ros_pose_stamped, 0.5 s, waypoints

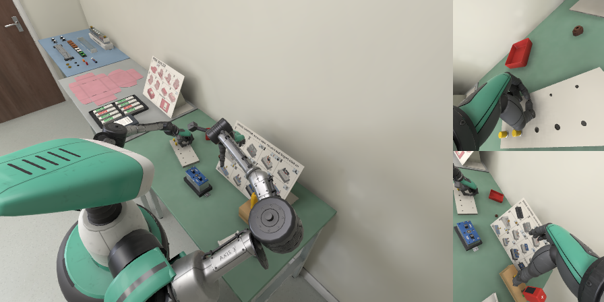R 454 71 373, 1 1 -100, 88 48 1, 96, tips 15 -12 123, 21 106 124, 4 106 125, -13 107 122, -28 104 102. L 542 557 15, 0 1 -100, -100 0 0, 0, tips 18 -35 106, 19 -55 107, 7 -44 71, -10 -40 63, -21 -39 57. Base. Camera 26 -442 1036, 45 55 -70, 77 -64 -1
right_pose: {position: {x: 0.4543, y: 0.0712, z: 0.3731}, orientation: {x: 0.509, y: 0.861, z: 0.004, w: 0.001}}
right_gripper: {position: 0.0960}
right_thumb: {thumb_x: 0.0150, thumb_y: -0.0121, thumb_z: 0.1231}
right_index: {index_x: 0.0211, index_y: 0.1057, index_z: 0.1242}
right_middle: {middle_x: 0.0040, middle_y: 0.1064, middle_z: 0.1253}
right_ring: {ring_x: -0.0125, ring_y: 0.1068, ring_z: 0.1216}
right_little: {little_x: -0.0282, little_y: 0.1044, little_z: 0.1022}
left_pose: {position: {x: 0.5416, y: 0.5569, z: 0.0153}, orientation: {x: -0.709, y: 0.706, z: 0.005, w: 0.003}}
left_gripper: {position: 0.0000}
left_thumb: {thumb_x: 0.0175, thumb_y: -0.0351, thumb_z: 0.1059}
left_index: {index_x: 0.0188, index_y: -0.0546, index_z: 0.1075}
left_middle: {middle_x: 0.0068, middle_y: -0.0440, middle_z: 0.0705}
left_ring: {ring_x: -0.0100, ring_y: -0.0399, ring_z: 0.0629}
left_little: {little_x: -0.0210, little_y: -0.0395, little_z: 0.0567}
base: {forward: 0.0000, left: 0.0000, turn_left: 0.000}

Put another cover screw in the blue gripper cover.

right_pose: {position: {x: 0.4544, y: 0.0712, z: 0.3731}, orientation: {x: 0.509, y: 0.861, z: 0.004, w: 0.001}}
right_thumb: {thumb_x: 0.0149, thumb_y: -0.0120, thumb_z: 0.1231}
right_index: {index_x: 0.0211, index_y: 0.1056, index_z: 0.1243}
right_middle: {middle_x: 0.0039, middle_y: 0.1063, middle_z: 0.1253}
right_ring: {ring_x: -0.0126, ring_y: 0.1067, ring_z: 0.1216}
right_little: {little_x: -0.0282, little_y: 0.1043, little_z: 0.1022}
left_pose: {position: {x: 0.5417, y: 0.5572, z: 0.0185}, orientation: {x: -0.709, y: 0.706, z: 0.005, w: 0.003}}
left_thumb: {thumb_x: 0.0177, thumb_y: -0.0389, thumb_z: 0.1041}
left_index: {index_x: 0.0193, index_y: -0.0511, index_z: 0.1065}
left_middle: {middle_x: 0.0068, middle_y: -0.0441, middle_z: 0.0654}
left_ring: {ring_x: -0.0098, ring_y: -0.0408, ring_z: 0.0587}
left_little: {little_x: -0.0208, little_y: -0.0400, little_z: 0.0534}
